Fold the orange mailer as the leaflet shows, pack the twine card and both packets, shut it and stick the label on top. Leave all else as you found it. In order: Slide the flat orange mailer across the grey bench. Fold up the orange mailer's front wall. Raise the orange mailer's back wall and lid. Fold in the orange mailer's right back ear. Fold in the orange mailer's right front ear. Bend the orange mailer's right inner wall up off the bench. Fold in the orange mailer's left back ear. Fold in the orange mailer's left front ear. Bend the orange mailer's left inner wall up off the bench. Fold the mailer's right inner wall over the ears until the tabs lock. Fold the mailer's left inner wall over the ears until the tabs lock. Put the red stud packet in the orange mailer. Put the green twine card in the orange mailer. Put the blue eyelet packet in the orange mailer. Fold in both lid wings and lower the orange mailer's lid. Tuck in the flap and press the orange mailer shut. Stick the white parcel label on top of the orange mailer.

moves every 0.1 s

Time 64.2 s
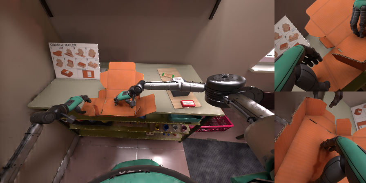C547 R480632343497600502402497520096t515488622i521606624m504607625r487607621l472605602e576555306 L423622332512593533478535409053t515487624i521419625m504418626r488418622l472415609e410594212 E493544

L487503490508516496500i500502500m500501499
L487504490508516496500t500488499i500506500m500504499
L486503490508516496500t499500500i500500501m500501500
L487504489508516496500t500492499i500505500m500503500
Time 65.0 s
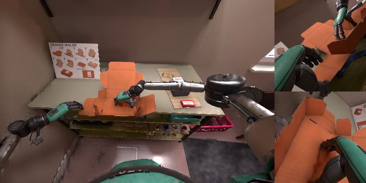C547 R480632343498600502402497520096t515488622i521606624m504607625r487607621l472605602e576555306 L414624322538582543447557437047t515484624i521422625m504422625r488421622l472419609e405589209 E493544

L481513495507516494500
Rm498501502 L478520498507516493500
L477526501507515493500
L477527502506513493500
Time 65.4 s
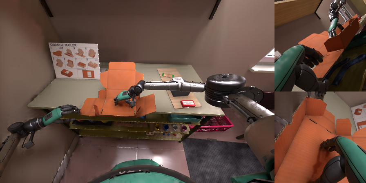C547 R480632343497600502402497520096t515488622i521606624m504607625r487607621l472605602e576555306 L406632320554573542441568456048t515484624i521422625m504421625r488421622l472419609e404591223 E493544

L484520502503509495500
hold
L498504501499501500500
hold
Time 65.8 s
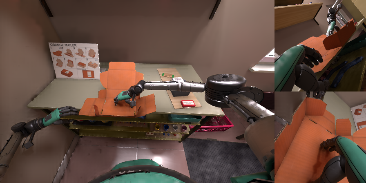C547 R480632343497600502402497520096t515488622i521606624m504607625r487607621l472605602e576555306 L403635320559570540441571461048t515484624i521422625m504421625r488421622l472419609e403589233 E493544

hold
hold
Rt500504501
hold
hold
hold
Rm497502502
hold
hold
hold
Rm498502501
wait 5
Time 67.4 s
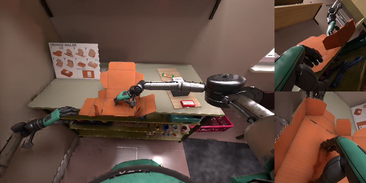C547 R480632343497600502402497520096t515489623i521606624m504607625r487607621l472605602e576555306 L403635320558571540441571461048t515484624i521422625m504421625r488421622l472419609e403589233 E493544

L512503514
L526504525
L534504531
Rt501504500 L531500529
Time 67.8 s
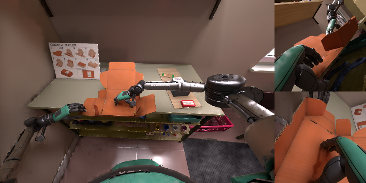C547 R480632343497600502402497520096t515489623i521606624m504607625r487607621l472605602e576555306 L414636329559571540441571461048t515484624i521422625m504421625r488421622l472419609e407591236 E493544

L518483520
Rt501504501 L506465509e493498487
L505453502500501500500e488495480
L513452500t499499501
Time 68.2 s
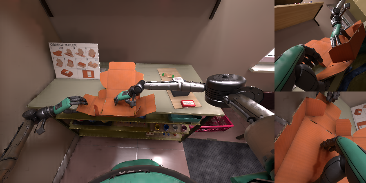C547 R480631343497600502402497520096t515488622i521606624m504606625r487607621l472605602e576555306 L419621332559571539441570461049t515485624i521422625m504421625r488421622l472419609e406591233 E493544

L522454501500503500500
L530459501500504500500
L537465501499505500500
L542473501499505499500t500497500
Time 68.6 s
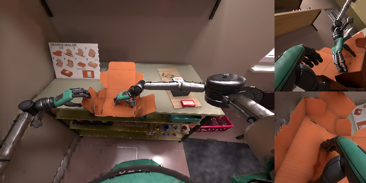C547 R480631343497600502402497520096t515489622i521606624m504606625r487607621l472605602e576555306 L432604331560571536438570464051t514487625i521422625m504421625r488421622l472419609e404591229 E493544

L538484501500504499500t501496499
L533493501e504503498
Rm499502501 L529497501500502499500t501496499
L526498501500502499500t501496500
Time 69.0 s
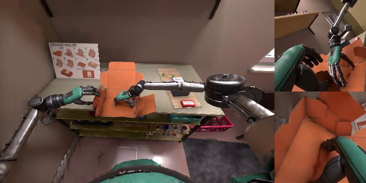C547 R480632343497600502402497520096t515489622i521606624m504606625r487607621l472605602e576555306 L446601331562571534438571467049t514485624i521422625m504421625r488421622l472419609e406592228 E493544

L516499502
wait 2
Rm498502502
Lt502497499
hold
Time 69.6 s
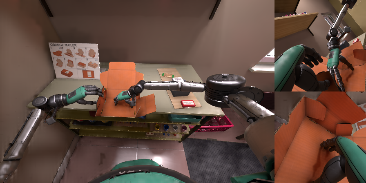C547 R480632343498600502402497520096t515489623i521606624m504606625r487607621l472605602e576555306 L449600331563570534438571467048t515484624i521422625m504421625r488421622l472419609e407593228 E493544

L483503503499499500500
L463506504499498500500
L451512504500496500500
L451519504500496500500t501501501
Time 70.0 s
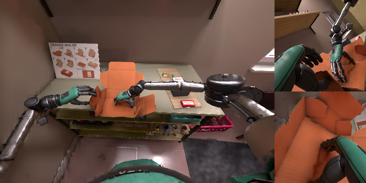C547 R480632343497600502402497520096t515489623i521606624m504606625r487607621l472605602e576555306 L438602331562570535438571466045t516482623i521422625m504421625r488421622l472419609e405591228 E493544

L456528504499496500500t500501501
L461533503499496500500t500502501
L476523488499501502500t499502500
L492504470497507505500e487491479
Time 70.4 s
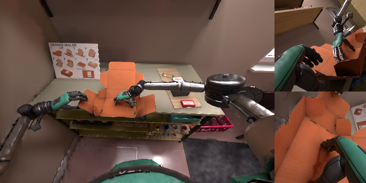C547 R480632343497600502402497520096t515489623i521606624m504606625r487607621l472605602e576555306 L423612329560571537439570463047t516484624i521422625m504421625r488421622l472419609e404591229 E493544

Rm498503501 L506489470495510510500
L514484483493509514500
L519482497492508516500
L520482503492507516500
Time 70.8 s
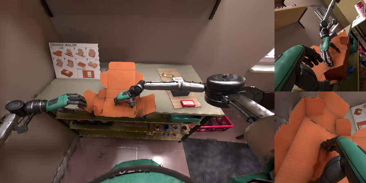C547 R480632343498600502402497520096t515489623i521606624m504607625r487607621l472605602e576555307 L427607320550583524424555466048t515485624i521422625m504421625r488421622l472419609e397584223 E493544

L520483507494508516500
L519486510497508516500
L515491517501510514500
L512497523505511512500
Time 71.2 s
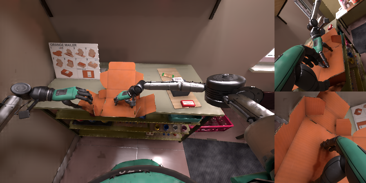C547 R480632343498600502402497520096t515489623i521606624m504607625r487607621l472605602e576555307 L435601323532593515410535474048t515485624i521422625m504421625r488421622l472419609e392579232 E493544

L510501528508512511500
L510502529509512511500
L507505531509512511500
L505508534508512510500
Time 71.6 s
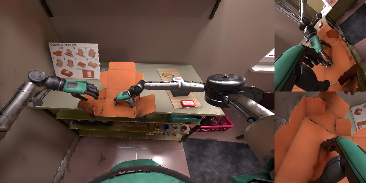C547 R480632343498600502402497520096t515489623i521606624m504607625r487607621l472605602e576554306 L438602334520596521403521494048t515485624i521422625m504421625r488421622l472419609e395578246 E493544

L502512538508513510500
L501515541509513511500
Rm498502502 L500517542509512511500
L500516541509512510500
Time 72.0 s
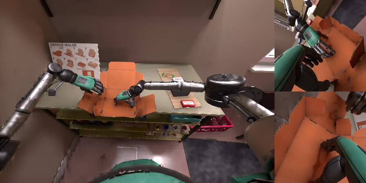C547 R480632343498600502402497520096t515489623i521606624m504607625r487607621l472605602e576554306 L439607349509595530401506513048t515485624i521422625m504421625r488421622l472419609e403575262 E493544

L499512529506508507500
hold
hold
L498501502500500500500
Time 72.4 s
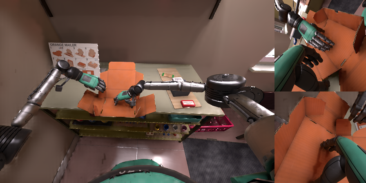C547 R480631343497600502402497520096t515489623i521606624m504606625r487607621l472605602e576555306 L438609356505594534402498521048t515485624i521422625m504421625r488421622l472419609e406573268 E493544

Rt500503500
hold
L499502502
Rt500504501
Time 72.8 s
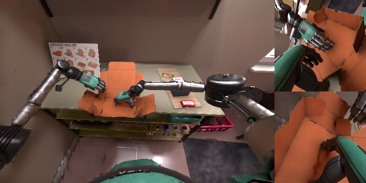C547 R480631343497600502402497520096t515489622i521606624m504607625r487607621l472605602e576555306 L438609356505594534402498521048t515485624i521422625m504421625r488421622l472419609e406573268 E493544

Rm498502501
hold
hold
hold
Rt501504501
hold
hold
hold
Rm499502501
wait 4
Rm498502501
hold
Rt500504501
hold
Rm498502502
hold
hold
Rm498502502
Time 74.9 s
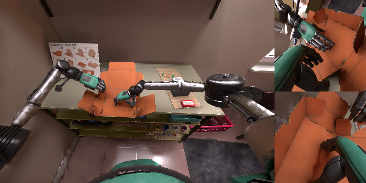C547 R480632343497600502402497520096t515489622i521606624m504606625r487607621l472605602e576555306 L438609356505594534402498521048t515485624i521422625m504421625r488421622l472419609e406573268 E493544

hold
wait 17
Rm498502501 L498511503t500498500i500502500m500502500r500502500l500503500
L497521504t500492500i500508500m500508500r500508500l500509500
L497529503t500496500i500505500m500505500r500505500l500505500
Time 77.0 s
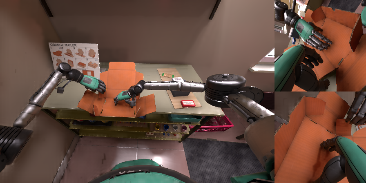C547 R480632343498600502402497520096t515489622i521606624m504607625r487607621l472605602e576555306 L438614357505594534402498521040t515481624i521426625m504426625r488426622l472425609e407574268 E493544

L498530503t500494500m500501500r500505500l500504500
L499529502t500499500i500502500m500502500l500502500
L499524503t500497500i500505500m500505500r500505500l500505500
L499515502t500496500m500505500
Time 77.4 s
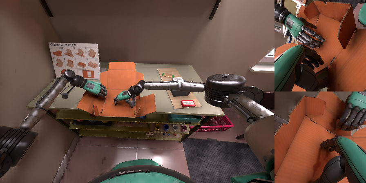C547 R480632343498600502402497520096t515489622i521606624m504607625r487607621l472605602e576554306 L438624357505594534402498521033t515478624i521430625m504430625r488430622l472429609e409576267 E493544

Lm500504500
Lt500495499i500503499m500501499
Lt501488497i500507498m500503499
Lt500499500i500501500m500501500
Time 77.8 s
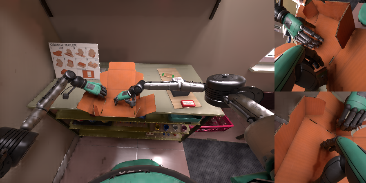C547 R480632343498600502402497520096t515489622i521606624m504607625r487607621l472605602e576554306 L438625357505594534402498521019t516469623i521436624m504433624r488432622l472430609e409577267 E493544

Lt500498500i500500501
Lt500495499i500502500m500502500
Lt500494501i501504500m499504501
Rm499501502 Lt500493501i501507499m500507498
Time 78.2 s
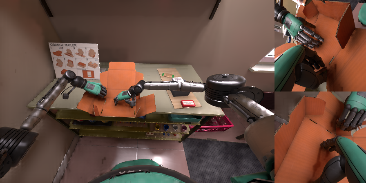C547 R480632343498600502402497520096t515489622i521606624m504607625r487607621l472605602e576554306 L438625357505594534402498521013t516465623i521438625m504436625r488432622l472430609e409577267 E493544

Lt501493500i500507498m500508497
Lt502488498i500507498m500508497
Li499507498m500507498
Lt501489497m500506498
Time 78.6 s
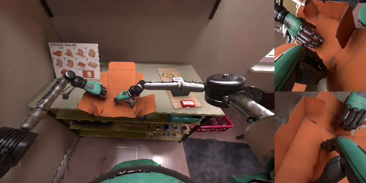C547 R480632343498600502402497520096t515489622i521606624m504606625r487607621l472605602e576555306 L438624357505594534402498521000t517459624i521444624m504444622r488432622l472430609e409577267 E493544

Lt501485495i499507498m501507497
Lt501483494i500508497m501508496
Rm498501502 Lt501483493
Lt500483493
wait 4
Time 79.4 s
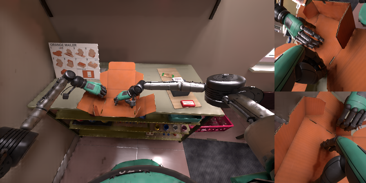C547 R480631343497600502402497520096t515489622i521606624m504607625r487607621l472605602e576555306 L438624357505594534402498521000t517457624i522443624m505444623r488432622l472430609e409577267 E493544

hold
L499503502500499500500
L501504498500495500500
L504505494501490500500
L507508490502485500500
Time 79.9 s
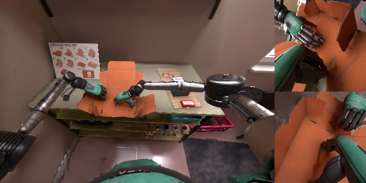C547 R480632343497600502402497520096t515489622i521606624m504606625r487607621l472605602e576555306 L439625355503593536401498515000t516457624i522444624m505444622r488432622l472430609e408579264 E493544

L510510487502482500500
L511513488502481500500t499494497m500506497
L511514491502483500500t499492496i498508497
L506510495501489500500t499491495
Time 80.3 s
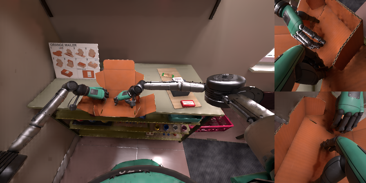C547 R480632343497600502402497520096t515489622i521606624m504607625r487607621l472605602e576555307 L443628351494592540400498491000t515459624i521446623m505445621r488432622l472430609e405584252 E493544

Lt501486493i499508496
Lt503481492
L499503502t503481491
hold
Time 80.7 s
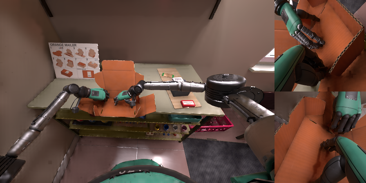C547 R480631343497600502402497520096t515489622i521606624m504606625r487607621l472605602e576555306 L444628350493591540401498487000t514459623i521447623m504445621r488432622l472430609e405585250 E493544

hold
Rm498501501
hold
hold
Rt501504501
hold
Rm499501502
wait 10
Rm498501502
hold
hold
hold
hold
hold
hold
hold
hold
hold
Rm498501501
hold
hold
hold
hold
hold
hold
hold
hold
Rm498501502
hold
hold
hold
hold
hold
hold
Rt501504501
hold
hold
hold
hold
hold
hold
hold
hold
Rt502504500
Rm498501502
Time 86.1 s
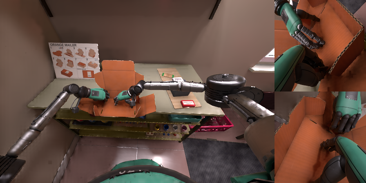C547 R480632343498600502402497520096t515489622i521606624m504607625r487607621l472605602e576555306 L444628350493591540401498487000t514459623i521446623m504445621r488432622l472430609e405585250 E493544

Rt502504501
hold
hold
Re496518495
Re497530489
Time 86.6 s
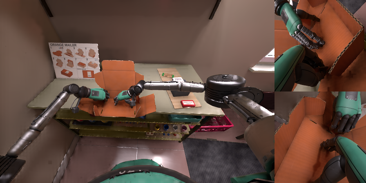C547 R480631343497600502402497520096t516489622i521606624m504606625r487607621l472605602e576556306 L444628350493591540401498487000t514459622i521446623m504445621r488432622l472430609e405585250 E493544

Rm498502502e497536485
Re494535484
Re492535483
Re489534482
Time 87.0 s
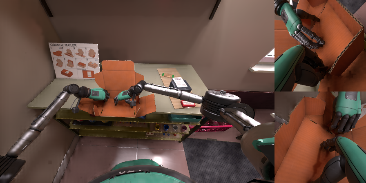C547 R480631343497600502402497520096t516490623i521606624m504607626r487607621l472605602e577569299 L444629350493591540401498487000t514459622i521446623m504445621r488432622l472430609e405585250 E493544

Re486533481
Re484532480
Re481530479
Rm499502501e478529478
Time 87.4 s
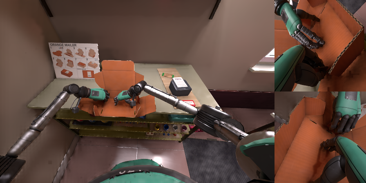C547 R480631343497600502402497520096t516490623i521606624m504606626r487607621l472605602e573582291 L444628350493591540401498487000t514459622i521446623m504445621r488432622l472430609e405585250 E493544

Re475527477
Re473525477
Re471522477
Re469519477
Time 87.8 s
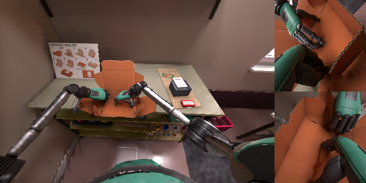C547 R480631343497600502402497520096t516490623i521606624m504607626r487607621l472605602e564592282 L444629350493591540401498487000t514459622i521446623m504445621r488432622l472430609e405585250 E493544

Rm499501500e474513483
hold
hold
R502517499
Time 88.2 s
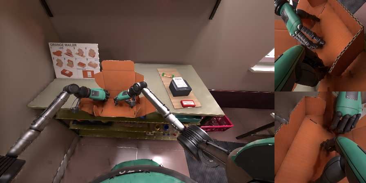C547 R480632343498600502402498520096t515490623i521606624m503607624r487607621l472605602e558595277 L444629350493591540401498487000t514459622i521446623m504445621r488432622l472430609e405585250 E493544

Rt503503501
hold
Rm500500502
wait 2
R502513499t501512503i500497501m500494502r500495500l500497502
R501509499t500517502i500491501m500488501r500489500l500493504e503497504
R500505499t500518502i500489501m501486501r500487500l500491505e505496507
